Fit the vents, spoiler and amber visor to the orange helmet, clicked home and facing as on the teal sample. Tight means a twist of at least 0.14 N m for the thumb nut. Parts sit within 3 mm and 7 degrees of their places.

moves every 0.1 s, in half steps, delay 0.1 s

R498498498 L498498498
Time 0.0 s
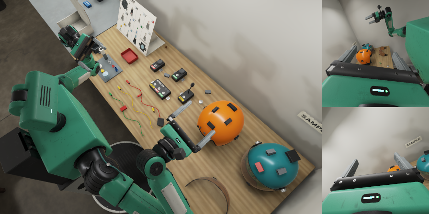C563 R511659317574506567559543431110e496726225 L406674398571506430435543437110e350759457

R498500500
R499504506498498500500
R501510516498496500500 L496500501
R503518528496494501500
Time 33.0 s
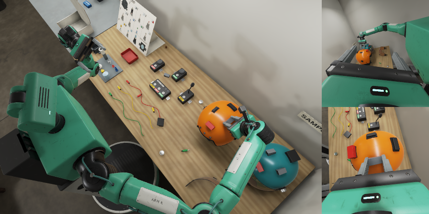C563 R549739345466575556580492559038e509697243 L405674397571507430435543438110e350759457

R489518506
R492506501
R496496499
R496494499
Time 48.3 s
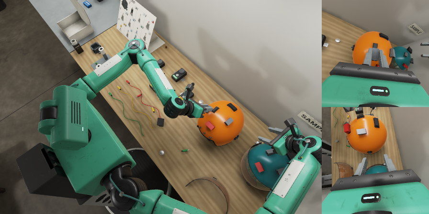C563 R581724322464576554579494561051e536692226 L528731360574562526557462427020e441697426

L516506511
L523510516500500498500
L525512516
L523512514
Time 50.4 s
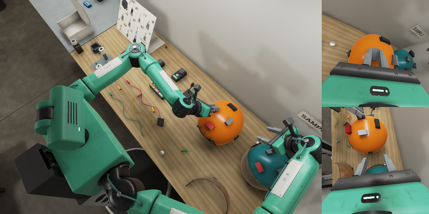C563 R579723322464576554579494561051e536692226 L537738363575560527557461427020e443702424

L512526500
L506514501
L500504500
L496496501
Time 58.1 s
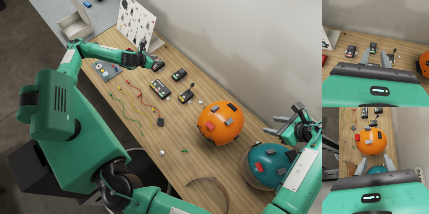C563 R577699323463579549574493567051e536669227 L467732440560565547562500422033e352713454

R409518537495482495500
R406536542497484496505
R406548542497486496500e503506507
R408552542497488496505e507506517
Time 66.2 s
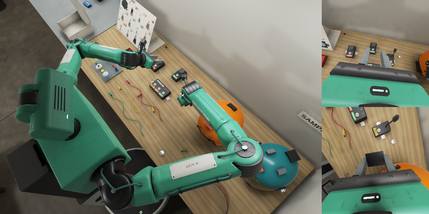C563 R505750381494596529592494539050e540668283 L467732441560565547562500422033e352713454

R598428478495546493500
R599430473497548494500e496458468
R600432469497550494500
R597436466495550497500
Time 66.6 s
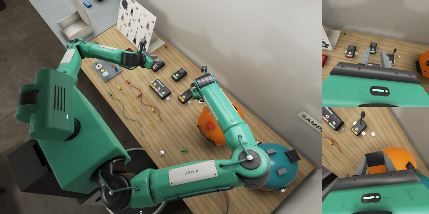C563 R527735377508596525599490506050e540658275 L467732441560565547562500422033e352713454

R597442464496552499500
R591452463496556501500
R582464462497558505500
R560486464498558509500
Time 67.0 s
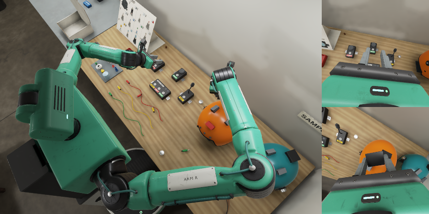C563 R547723369517597517594489468050e539653268 L467732441560565547562500422033e352713454

R538506466498558511500e500500498
R513524473498552513500e501506504
R497532482500542512500e503512506
R488532490500530510500
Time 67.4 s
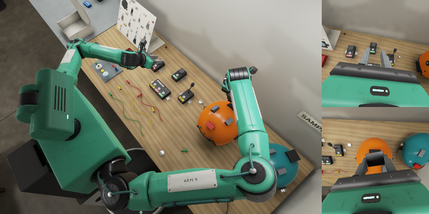C563 R557723363514599509573496432050e539653267 L467732441560565547562500422033e352713454

R487526494501520508500
R489514496
hold
R498496498500500500500
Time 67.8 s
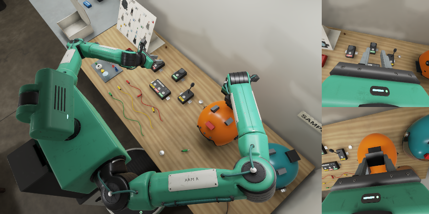C563 R555729362510599507562500421050e540655267 L467732441560565547562500422033e352713454

hold
hold
hold
hold
R502504502
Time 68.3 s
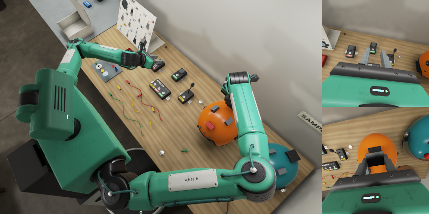C563 R555729362510599507562500421050e540655267 L467732441560565547562500422033e352713454

R505510505
R512518510
R517524515
R519530517
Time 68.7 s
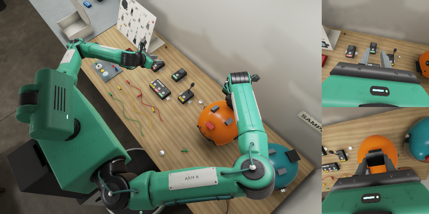C563 R557732363510599507562500421050e540656269 L467732441560565547562500422033e352713454

R517528515
R509524506
R502520502
R495516497
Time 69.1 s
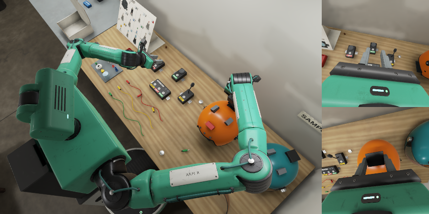C563 R560738366510599507562500421050e541660273 L467732441560565547562500422033e352713454

R493514495
R495510495
R493508495
R495504497
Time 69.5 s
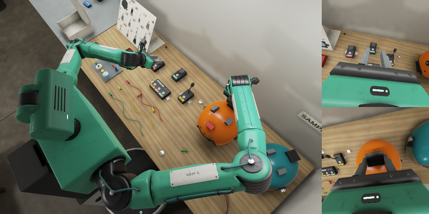C563 R559741366510599507562500421050e541661273 L467732440560565547562500422033e352713454

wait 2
R495510497
R495516497
R493526495
R493536493
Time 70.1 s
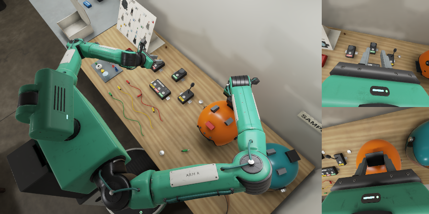C563 R559741366510599508562500421050e541662273 L467732440560565547562500422033e352713454

R490544492
R490548492
R490550492
R490548492
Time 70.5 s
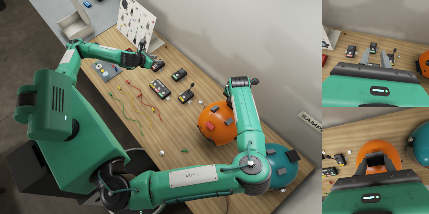C563 R559741366511599509561500421050e541662272 L467732440560565547562500422033e352713454

R493534493
R495520497
R498508498
R498496498
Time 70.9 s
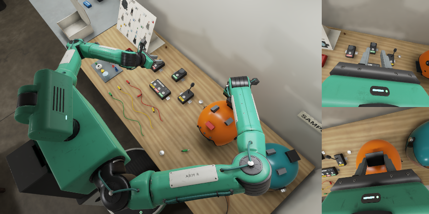C563 R559741366511599509561500421050e541662272 L467732440560565547562500422033e352714454

R498494500
hold
hold
hold
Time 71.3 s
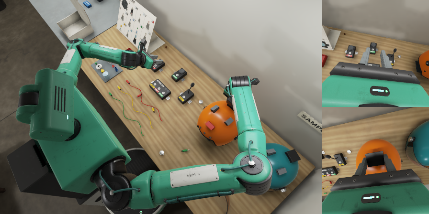C563 R559741366510599508561500421050e541662272 L467732440560565547562500422033e352713454

R498496498
R498498498498498502513
hold
hold
R497500496500500500500
